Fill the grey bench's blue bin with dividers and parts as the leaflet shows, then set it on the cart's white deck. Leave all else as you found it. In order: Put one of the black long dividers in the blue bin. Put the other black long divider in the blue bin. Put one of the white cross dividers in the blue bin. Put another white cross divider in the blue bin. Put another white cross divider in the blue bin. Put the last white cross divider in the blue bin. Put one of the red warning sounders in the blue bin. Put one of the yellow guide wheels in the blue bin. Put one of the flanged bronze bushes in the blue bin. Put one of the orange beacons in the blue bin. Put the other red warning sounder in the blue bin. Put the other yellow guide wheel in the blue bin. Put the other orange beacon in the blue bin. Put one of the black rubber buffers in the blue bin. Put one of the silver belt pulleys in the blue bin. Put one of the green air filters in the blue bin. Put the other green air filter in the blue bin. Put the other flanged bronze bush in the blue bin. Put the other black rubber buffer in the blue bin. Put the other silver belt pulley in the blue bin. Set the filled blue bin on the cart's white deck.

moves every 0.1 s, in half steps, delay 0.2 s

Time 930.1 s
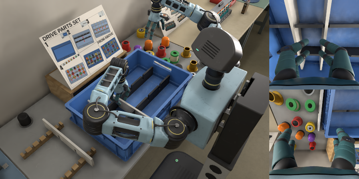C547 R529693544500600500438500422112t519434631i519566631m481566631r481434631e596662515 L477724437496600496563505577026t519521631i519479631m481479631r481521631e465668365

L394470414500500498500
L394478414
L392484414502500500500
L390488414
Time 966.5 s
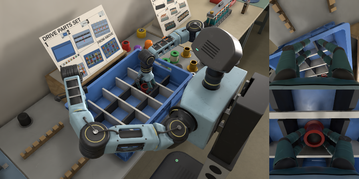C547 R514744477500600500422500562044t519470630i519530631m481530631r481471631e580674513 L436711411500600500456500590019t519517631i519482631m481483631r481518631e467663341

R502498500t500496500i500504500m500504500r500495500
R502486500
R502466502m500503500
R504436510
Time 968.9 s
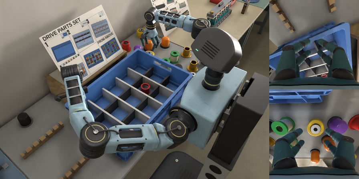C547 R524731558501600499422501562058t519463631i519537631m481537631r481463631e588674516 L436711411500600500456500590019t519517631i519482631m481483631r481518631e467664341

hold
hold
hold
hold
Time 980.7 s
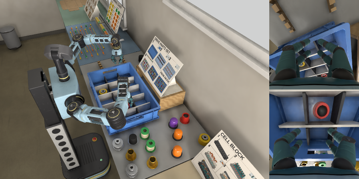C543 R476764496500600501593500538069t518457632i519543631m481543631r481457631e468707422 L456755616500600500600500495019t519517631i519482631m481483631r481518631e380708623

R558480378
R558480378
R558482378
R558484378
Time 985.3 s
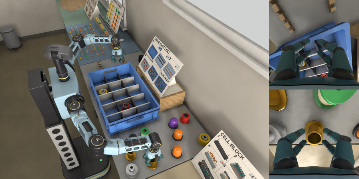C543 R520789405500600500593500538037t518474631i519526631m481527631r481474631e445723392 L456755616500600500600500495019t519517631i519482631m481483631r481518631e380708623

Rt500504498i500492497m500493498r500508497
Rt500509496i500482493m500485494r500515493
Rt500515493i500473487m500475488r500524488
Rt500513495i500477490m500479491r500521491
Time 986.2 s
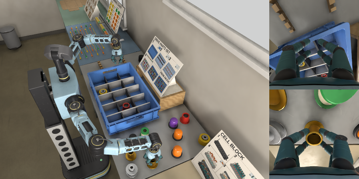C543 R520789405500600500593500538023t519481630i519520631m481519630r481481630e445723392 L456754616500600500600500495019t519517631i519482631m481483631r481518631e380708623

R487382526t499518492i500469484m500472486r500529485 L476494548
R478376539 L479512544
R470382558r500529485 L486522528
R463394573 L493520516
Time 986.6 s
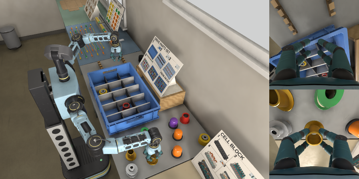C543 R519776407500600500593500538022t519481629i519519630m481519630r481481630e444722391 L454751621500600500600500495019t519517631i519482631m481483631r481518631e378708624

R456410589 L494514506
R450424599 L497506502
R443440607
R441452613
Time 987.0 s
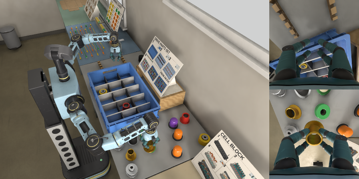C543 R514757418501600500593499538022t519481629i519519630m481519630r481481630e444720391 L452754625500600500600500495019t519517631i519482631m481483631r481518631e376709624

R439464616
R440472618e530480525
R438482619e534478529
R438488619e536476532
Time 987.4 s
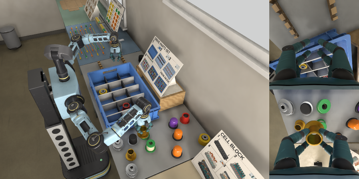C543 R504749437501600499593499538022t519481629i519519630m481519630r481481630e447718393 L452755625500600500600500495019t519517631i519482631m481483631r481518631e376709624

R436494620e543480540
R436498620e547478547
R436504620e548476553
R433506618e547478556
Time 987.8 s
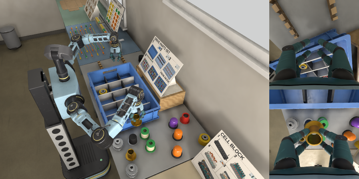C543 R493747461501600499593500538022t519481629i519519630m481519630r481482630e455714400 L452755625500600500600500495019t519517631i519482631m481483631r481518631e376709624

R426508610e545478560
R417510599e539480558
R421518580e532484553
R431524561e524492539
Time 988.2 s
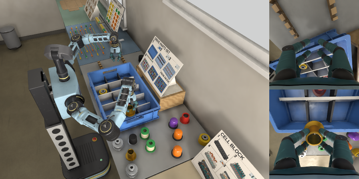C543 R483748479500600499593500538022t519481629i519519630m481519630r481482630e461711408 L452755625500600500600500495019t519517631i519482631m481483631r481518631e376709624

R452526538e516496528
R474524519t499517493i501470484r501529485
R488516507
hold
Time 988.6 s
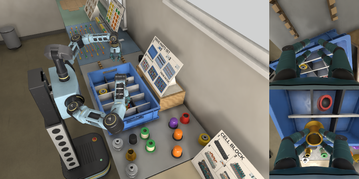C543 R472752491500600499593500538022t519481629i519519630m481519630r481482630e465709416 L452755626500600500600500495019t519517631i519482631m481483631r481518631e376709624

hold
hold
hold
hold
Ri501470484m501472485r501529485
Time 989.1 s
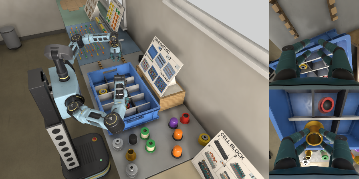C543 R470755492500600500593500538022t519481629i519519630m481519630r481481630e466709416 L452755625500600500600500495019t519517631i519482631m481483631r481518631e376709624

R499498498i501470484m501472485r501529485
Ri501470484m501472485r501529485
Rt499516494i501470484m501472486r501529485
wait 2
Ri501470484m501472486r501529485 B503501503
Ri501470484m501472486r501529485 B512505511
Ri501470484m501472486r501529485 B525510523
Ri501470484m501472486r501529485 B536514533
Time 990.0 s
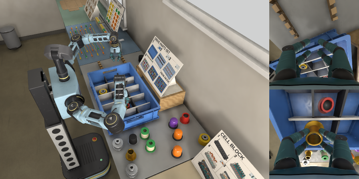C543 R471755492500600500592500538022t519481630i519519630m481519630r481481630e466709417 L452755626500600500600500496019t519517631i519482631m481483631r481518631e376709625

Ri501470484m501472486r501529485 B543517539
Ri501470484m501472486r501529485 B546519542
Ri501470484m501472486r501529485 B543518540
Ri501470484m501472486r501529485 B537515534
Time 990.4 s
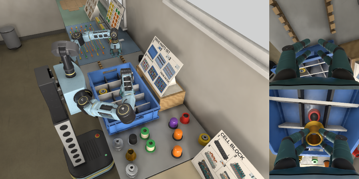C543 R484755516500600500588500548022t519481630i519519630m481519630r481481630e490709445 L451755647500600500600500506019t519517631i519482631m481483631r481518631e375709640

Ri501470484m501472486r501529485 B527511525
R495494491i501470484m502472486r501529485 B514506513
Ri502470484m502472486r502529485
Ri502470484m502472486r502529485
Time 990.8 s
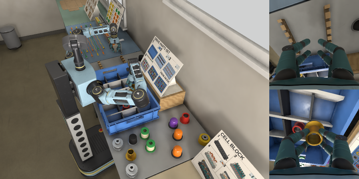C543 R492755539500600500583500556022t519481630i519519630m481519630r481481630e503709463 L447755666500600499599500516019t519517631i519482631m481483631r481518631e372709649

Ri502470484m502472486r502529485
Ri502470484m502472486r502529485
Ri502470484m502472486r502529485
Ri502470484m502472486r502529485
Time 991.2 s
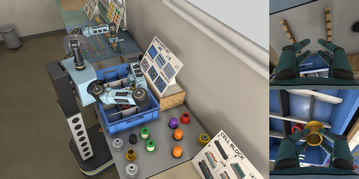C543 R492755538500600500583500556022t519481630i519519630m481519630r481481630e503709463 L447754665500600500599500516019t519517631i519482631m481483631r481518631e373709649

Ri502470484m502472486r502529485
Ri502470484m502472486r502529485
Ri502470485m502472486r502529485
Ri502470484m502472486r502529485
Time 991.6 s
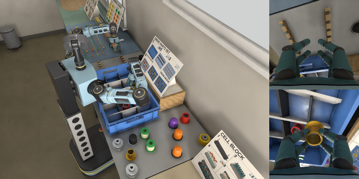C543 R492755538500600500583500556022t519481630i519519630m481519630r481481630e503709463 L447755666500600500599500516019t519517631i519482631m481483631r481518631e373709649

Ri502470484m502472486r502529485
Ri502470484m502472486r502529485
R496496500i502470484m502472486r502529485
R489496509i502470484m502472486r502529485
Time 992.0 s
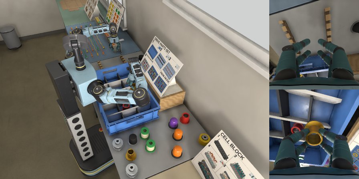C543 R492755538500600500583500556022t519481630i519519630m481519630r481481630e503709463 L447755665500600500599500516019t519517631i519482631m481483631r481518631e373709649

R478498522500502500500i502470484m502472486r502529485
R459500546500504500500i502470484m502472486r502529485
R441502567500508500500i502470484m502472486r502529485
R427502582500508500500i502470484m502472486r502529485
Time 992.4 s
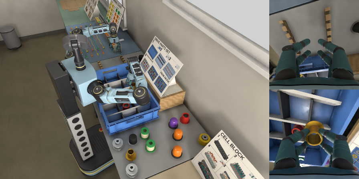C543 R490755541500600500583500555022t519481630i519519630m481519630r481481630e503709465 L447755665500600500599500516019t519517631i519482631m481483631r481518631e373709649

R418502591502508499500i502470484m502472486r502529485e502476615
R415502593502508499500i502470484m502472486r502529485e494476620
R415502593503510501500i502470484m502472486r502529485e483480622
R415506593503510501500i502470484m502472486r502529485e475486619
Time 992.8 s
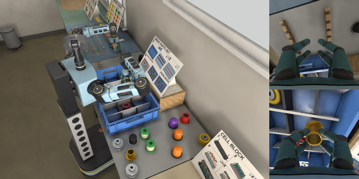C543 R478756556500600499586500551022t519481630i519519630m481519630r481481630e505706482 L447755666500600500599500516019t519517631i519482631m481483631r481518631e373709649

R416510592503510501500i502470484m502472486r502529485e467492617
R416514592503510501500i502470484m502472486r502529485e458496615
R418516591503510501500i502470484m502472486r502529485e451500610
R418518591503510501500i502470484m502472486r502529485e444504605
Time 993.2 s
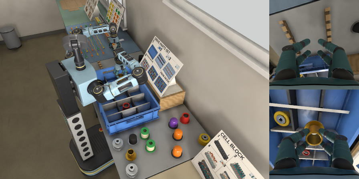C543 R461758575500600499589500545022t519481630i519519630m481519630r481481630e499702509 L447755666500600500599500516019t519517631i519482631m481483631r481518631e373709649

R422520587503510501500i502470484m502472486r502529485e439506596
R435526573503510501500i502470484m502472486r502529485e444516581
R450530555i502470484m502472486r502529485e454518562
R470530533i502470484m502472486r502529485
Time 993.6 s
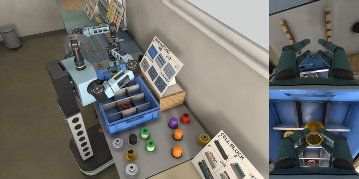C543 R449762589500600499592501540022t519481630i519519630m481519630r481481630e492703523 L447755666500600500599500516019t519517631i519482631m481483631r481518631e373709649

R483524514503502498500i502470484m502472486r502529485
Ri502470484m502472486r502529485
Ri502470484m502472486r502529485
R501498497i503470484m503472486r503529485
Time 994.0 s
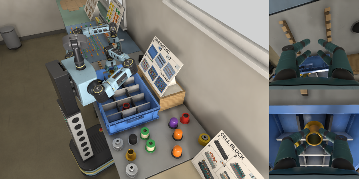C543 R444767595500600499592500538022t519481630i519519630m481519630r481481630e486706531 L447755666500600500599500516019t519517631i519482631m481483631r481518631e373709649

Ri503470484m503472486r503529485
Ri503470484m503472486r503529485
Ri503470484m503472486r503529485
Ri503470484m503472486r503529485
Ri503470484m503472486r503529485
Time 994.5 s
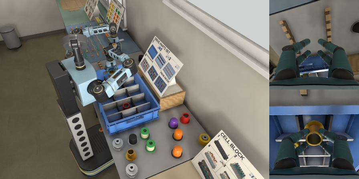C543 R444768595500600500593500538022t519481630i519519630m481519630r481481630e486706531 L447755666500600500599500516019t519517631i519482631m481483631r481518631e373709649

Ri503470484m503472486r503529485
Ri503470484m503472486r503529485
R500496496i503470484m503472486r503529485
Ri503470484m503472486r503529485
Ri503470484m503472486r503529485
Ri503470484m503472485r503529485
Ri503470484m503472485r503529485
Ri503470484m503472486r503529485
R500506496i503470484m503472486r503529485
R500520496i503470484m503472486r503529485
R500544496i503470484m503472486r503529485
R500566496i503470484m503472486r503529485
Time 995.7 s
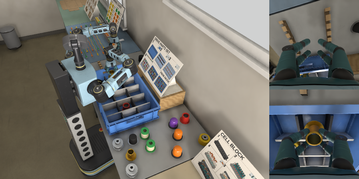C543 R444769595500600500593500538022t519481630i519519630m481519630r481481630e486706531 L447755666500600500599500516019t519517631i519482631m481483631r481518631e373709649

R500578496i503470484m503472486r503529485
R498574497i503470484m503472486r503529485
R498560497i503470484m503472486r503529485e496524509
R498542497i503470484m503472486r503529485
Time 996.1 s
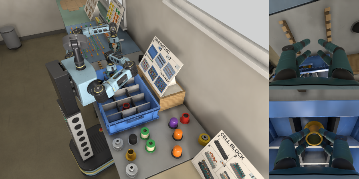C543 R444781595500600500593500538022t519481630i519519630m481519630r481481630e486711532 L447755666500600500599500516019t519517631i519482631m481483631r481518631e373709649

R498524497i503470484m503472486r503529485
R500510496i503470484m503472486r503529485
Ri503470484m503472486r503529485
Ri503470484m503472486r503529485
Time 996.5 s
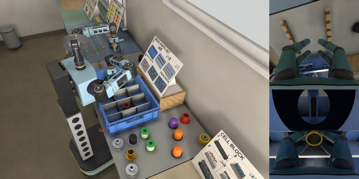C543 R444789595500600500593500538022t519481630i519519630m481519630r481481630e486715533 L447755666500600500599500516019t519517631i519482631m481483631r481518631e373709649

R499496498i503470484m503472486r503529485
Rt499515494i502471485m502473486r502528486
Rt499508498i502485495m502486495r502514495
Rt500499500i500501500m500501500r500499500
R501494497t500498500i500502500m500502500r500498500
Rt500496500i500504500m500504500r500496500
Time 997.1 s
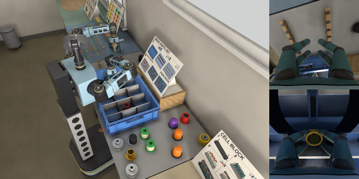C543 R444789595500600500593500538022t519481630i519519630m481519630r481481630e486715533 L447755666500600500599500516019t519517631i519482631m481483631r481518631e373709649

Rt500494500i500506500m500505500r500494500
Rt500493501i500507500m500507501r500493500
Ri500505500m500505501
Rt499498501
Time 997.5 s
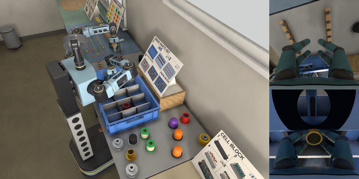C543 R444788595500600500593500538031t519476630i519524631m481523630r481477631e486715533 L447755666500600500599500516019t519517631i519482631m481483631r481518631e373709649

R498490497t499491500i500509500m500510500r500490500
R498476497
R507450487m500508500
R522426474
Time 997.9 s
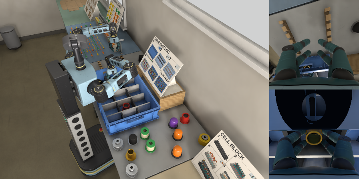C543 R444788595500600500593500538043t518470631i519529631m481529631r481470631e486715533 L447755666500600500599500516019t519517631i519482631m481483631r481518631e373709649

R542416452
R561420429
R576434414498500501500e558466403
R584448405e556472391
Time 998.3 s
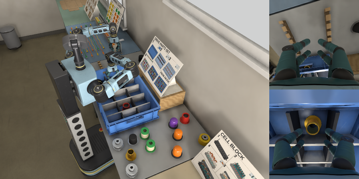C543 R448775590500600501593499538057t518463631i519536631m481536631r481463631e492708524 L447755666500600500599500516019t519517631i519482631m481483631r481518631e373709649

R589458400e550482385
R590466398e544492377
R591472397e534498376
R591478397
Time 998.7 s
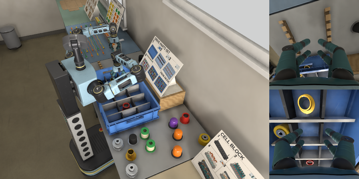C543 R461767576500600501593500538057t518463631i519536631m481537631r481463631e500704509 L447755666500600500599500516019t519517631i519482631m481483631r481518631e373709649

R591482397
R591486397
R592488394
R592490394
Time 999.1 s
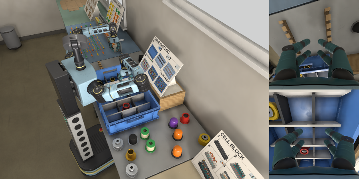C543 R477762558500600501592500538057t518463631i519536631m481537631r481463631e505705486 L447755666500600500599500516019t519517631i519482631m481483631r481518631e373709649

R592490394e475520386
R592492394e468520392
R592494394
R590494395
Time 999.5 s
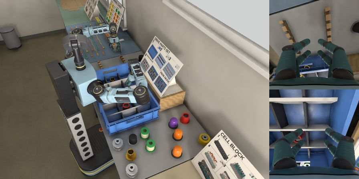C543 R493760540500600501592500538057t518463631i519536631m481537631r481463631e503709464 L447755665500600500599500516019t519517631i519482631m481483631r481518631e373709649

R590496395
R589496393
R589498393
R589498393
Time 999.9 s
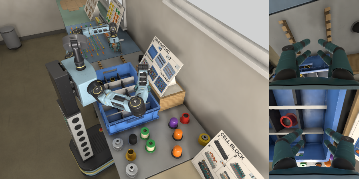C543 R509759522499600501592500538057t518463631i519536631m481537631r481463631e496714447 L447755665500600500599500516019t519517631i519482631m481483631r481518631e373709649

R589498393
R589500393
R589504393
R589506393
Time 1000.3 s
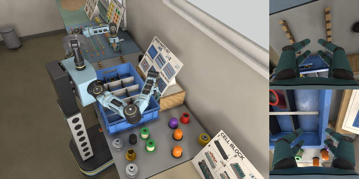C543 R525759504499600501592500538057t518463631i519536631m481537631r481463631e489718438 L447755665500600500599500516019t519517631i519482631m481483631r481518631e373709649

R589510393
R588512391
R588518394
R586524395
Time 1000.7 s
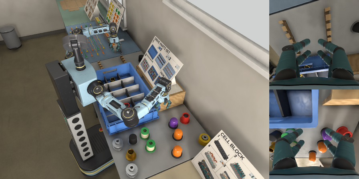C543 R541759485499600501592501538057t518463631i519536631m481537631r481463631e486720434 L447755665500600500599500516019t519517631i519482631m481483631r481518631e373709649

R583534399
R582546400e524492526 Le504500500
R570558415
R554564433
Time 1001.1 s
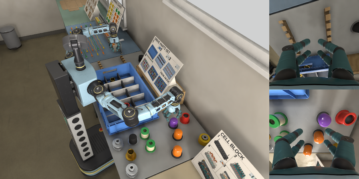C543 R558765465499600501592501538057t518463631i519536631m481537631r481463631e489720437 L447755665500600500599500516019t519517631i519482631m481483631r481518631e373709649

R533560456
R516548475
R505530488
hold
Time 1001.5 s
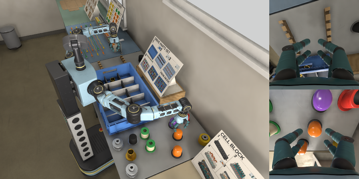C543 R567774455499600501593501538057t518463631i519536631m481537631r481463631e492720441 L447755665500600500599500516019t519517631i519482631m481483631r481518631e373709649

hold
hold
hold
hold
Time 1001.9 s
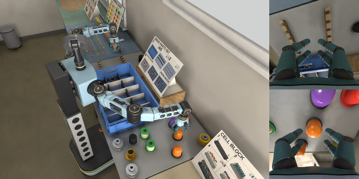C543 R568778453500600500593500538057t518463631i519536631m481537631r481463631e492721441 L447755665500600500599500516019t519517631i519482631m481483631r481518631e373709649

R498498501
R497498504
hold
hold
R497498502
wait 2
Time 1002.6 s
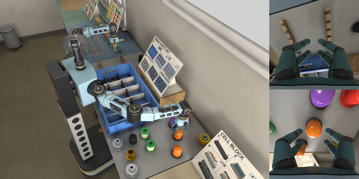C543 R568778454500600500593500538057t518463631i519536631m481537631r481463631e492721441 L447755665500600500599500516019t519517631i519482631m481483631r481518631e373709649

R497500499t500499500i500501500m500501500
R496508500t500498500i500502500m500502500r500498500
R494520501
R494536501
R496546500
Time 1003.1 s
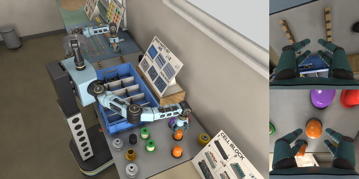C543 R568780454500600500593500538060t518462631i519537631m481538631r481462631e492721441 L447755665500600500599500516019t519517631i519482631m481483631r481518631e373709649

R496542500
R498530501
R498516501
hold
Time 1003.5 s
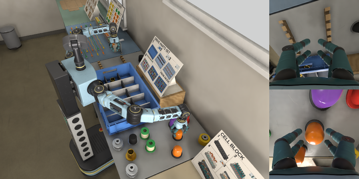C543 R567787454500600500593500538060t518461631i519538631m481538631r481461631e492722441 L447755665500600500599500516019t519517631i519482631m481483631r481518631e373709649

hold
hold
R497500499t500506500i500494500m500494500r500506500
R497502499t500512500i500488500m500488500r500512500
Rt500512500i500488500m500488500r500512500
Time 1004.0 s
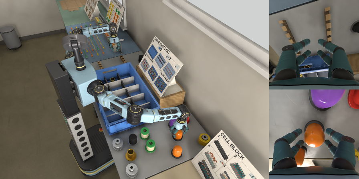C543 R568788454500600500593500538059t518462631i519538631m481538631r481462631e492723441 L447755665500600500599500516019t519517631i519482631m481483631r481518631e373709649

Rt500511500i500489500m500488500r500512500
Rt500504499i500493499m500493498r500507499
Rt500512497i500480494m500480494r500519495
Rt500520493i500468487m500468487r500530488
R498496501t500521493i500467487m500468487r500531488
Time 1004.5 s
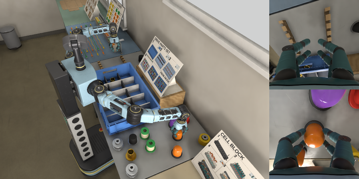C543 R567789454500600500593500538042t518472631i519529631m481529631r481472631e492723441 L447755665500600500599500516019t519517631i519482631m481483631r481518631e373709649

R497482502t500520493
R497462502
R492430507
R488404516
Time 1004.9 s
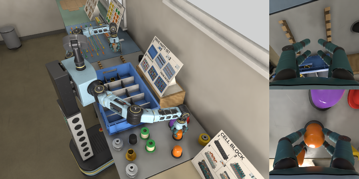C543 R567786454500600500593500538039t519473630i519528631m481527631r481473631e492722441 L447755665500600500599500516019t519517631i519482631m481483631r481518631e373709649

R477386533
R464384550
R452392570
R444406584
